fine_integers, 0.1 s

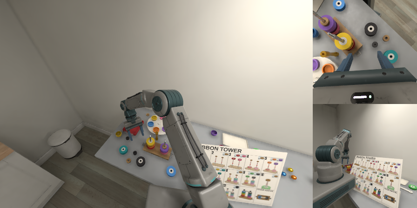R 434 350 114, -37 -27 -89, -59 81 0, 70. Base. Camera 7 162 779, 75 10 -65, 13 -99 0
43422,34961,11437,8249,-25460,2053,6972,0,0,0

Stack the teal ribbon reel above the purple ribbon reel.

41650,39895,9119,8380,-25440,2074,6972,-1,1,-4
